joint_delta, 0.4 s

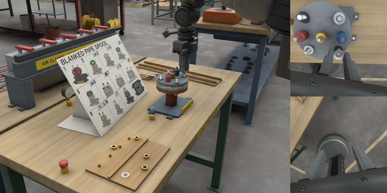R joints 130 48 -121 127 -75 21 0, 426 -329 318, 0 0 -100, -27 -96 0, 57. L joints 99 2 -115 76 -67 15 -2, 571 53 165, 0 -1 -100, 22 -98 1, 22. Torso joints 814. Base. Camera -201 807 541, 73 -53 -42, -59 -81 0

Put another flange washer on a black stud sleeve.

L484497494492509489497496 B500500500
